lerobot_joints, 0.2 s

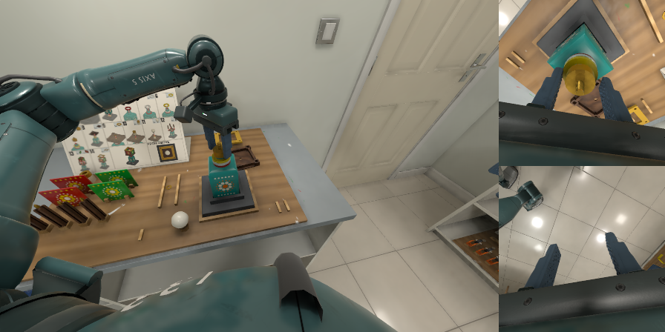R joints 106 73 -78 108 -76 114 -23, 379 -361 271, 0 1 -100, 88 -47 0, 63. L joints 97 42 -81 103 -81 102 -146, 443 169 207, 0 -1 -100, 48 88 -1, 51. Torso joints 322. Base. Head 12 43. Camera 110 17 475, 72 15 -68, 21 -98 0
{"right_j1.pos": 106.4, "right_j2.pos": 72.7, "right_j3.pos": -78.3, "right_j4.pos": 108.4, "right_j5.pos": -75.6, "right_j6.pos": 113.7, "right_j7.pos": -22.7, "right_grip.pos": 57, "left_j1.pos": 96.7, "left_j2.pos": 41.9, "left_j3.pos": -80.8, "left_j4.pos": 103.3, "left_j5.pos": -81.4, "left_j6.pos": 101.9, "left_j7.pos": -146.1, "left_grip.pos": 46, "t1.pos": 322.2, "forward.pos": 0.0, "left.pos": 0.0, "turn_left.pos": 0.0, "pan.pos": 12.0, "tilt.pos": 42.9}

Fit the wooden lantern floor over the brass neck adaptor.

{"right_j1.pos": 106.4, "right_j2.pos": 72.7, "right_j3.pos": -78.3, "right_j4.pos": 108.4, "right_j5.pos": -75.6, "right_j6.pos": 113.7, "right_j7.pos": -22.7, "right_grip.pos": 57, "left_j1.pos": 99.0, "left_j2.pos": 41.1, "left_j3.pos": -79.4, "left_j4.pos": 101.4, "left_j5.pos": -79.5, "left_j6.pos": 104.4, "left_j7.pos": -146.2, "left_grip.pos": 46, "t1.pos": 322.2, "forward.pos": 0.1, "left.pos": -0.2, "turn_left.pos": 0.0, "pan.pos": 11.9, "tilt.pos": 42.9}
